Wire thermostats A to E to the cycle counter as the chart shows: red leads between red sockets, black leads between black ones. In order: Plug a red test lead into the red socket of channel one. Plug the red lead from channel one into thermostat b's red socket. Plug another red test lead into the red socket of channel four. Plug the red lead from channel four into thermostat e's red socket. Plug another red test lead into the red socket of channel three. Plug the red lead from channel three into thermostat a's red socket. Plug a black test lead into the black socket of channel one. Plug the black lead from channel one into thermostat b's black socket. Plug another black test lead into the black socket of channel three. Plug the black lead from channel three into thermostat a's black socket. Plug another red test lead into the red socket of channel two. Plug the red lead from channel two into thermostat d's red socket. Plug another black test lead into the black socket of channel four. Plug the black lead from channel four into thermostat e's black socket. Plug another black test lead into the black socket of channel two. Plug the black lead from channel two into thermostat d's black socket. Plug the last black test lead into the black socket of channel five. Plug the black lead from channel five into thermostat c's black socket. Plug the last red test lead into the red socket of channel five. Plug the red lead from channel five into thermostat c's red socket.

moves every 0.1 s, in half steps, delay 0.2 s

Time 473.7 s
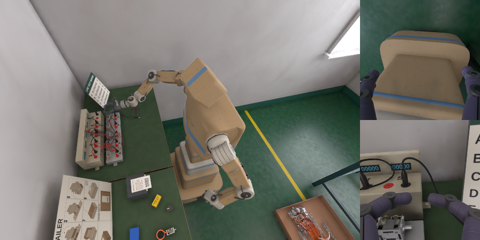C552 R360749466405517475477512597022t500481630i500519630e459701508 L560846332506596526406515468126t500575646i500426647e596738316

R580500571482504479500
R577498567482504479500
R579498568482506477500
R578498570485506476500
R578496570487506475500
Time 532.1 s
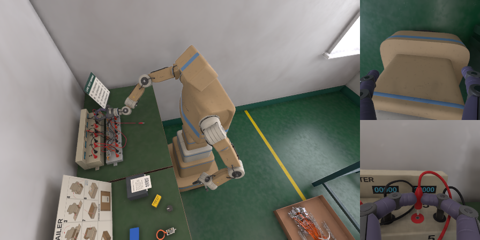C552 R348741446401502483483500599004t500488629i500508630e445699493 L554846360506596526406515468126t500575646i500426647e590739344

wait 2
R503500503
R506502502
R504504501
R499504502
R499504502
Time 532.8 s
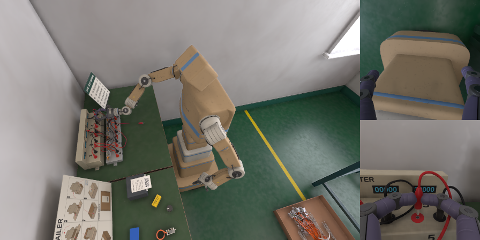C552 R348742446401502483483500599004t500488629i500508630e444699493 L554846360506596526406515468126t500575646i500426647e590739344

R499506502
R499506502
R501506503
hold
hold
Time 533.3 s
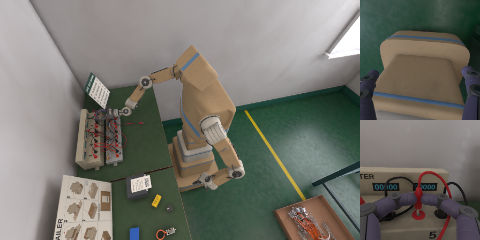C552 R348743445401502483483500599004t500488629i500508630e445701492 L554846360506596526406515468126t500575646i500426647e590739344

hold
R499510502500502500500
R501518503500504500500
R501522503
R497520501
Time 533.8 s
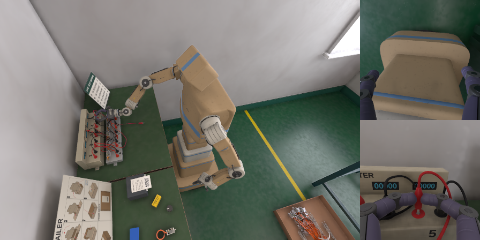C552 R348744446401502484484499599004t500488629i500508630e446702491 L554846360506596526406515468126t500575646i500426647e590739344

R497518501
R497522501
R497522501
R497522501
hold
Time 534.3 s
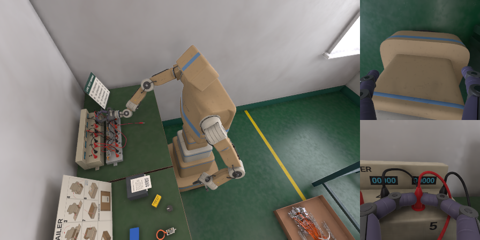C552 R349747446401501486486499599004t500488629i500508631e447706489 L554846360506596526406515468126t500575646i500426647e590739344

hold
hold
R497506501
R497494501
R497492501
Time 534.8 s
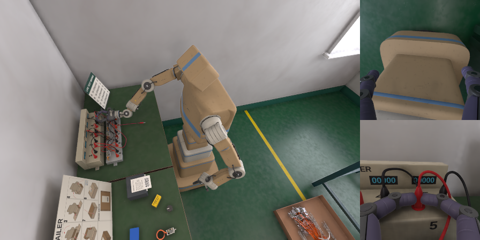C552 R349747446401501486486500599004t500488629i500508631e448706489 L554846360506596526406515468126t500575646i500426647e590739344

hold
hold
R497494501i500477482
Rt500510493i500484488
Rt500501498i500498496
Rt500494501i500509500
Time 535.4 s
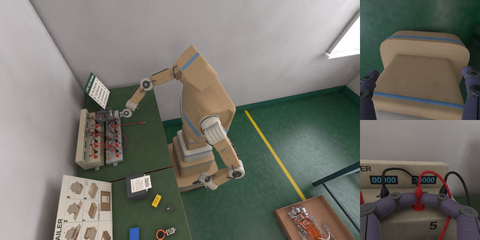C552 R349747446401502486486499599004t500488629i500508631e447704490 L554846360506596526406515468126t500575646i500426647e590739344

Rt500493501i500511500
Rt500492501i500512501
Rt500492502i500511502
Rt500492503
Rt500492503i500508503
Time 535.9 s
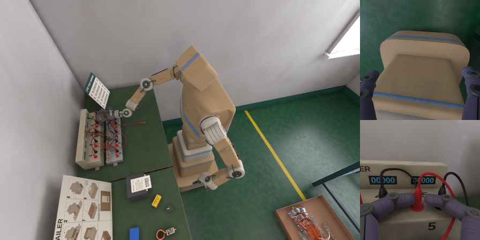C552 R348747446401502486486499599013t500485629i500515629e447704490 L554846360506596526406515468126t500575646i500426647e590739344

Rt500491503i500508504
hold
Rt500491503
R501496496498500499500t500490503i500508504
R512498496501500492500i500508505
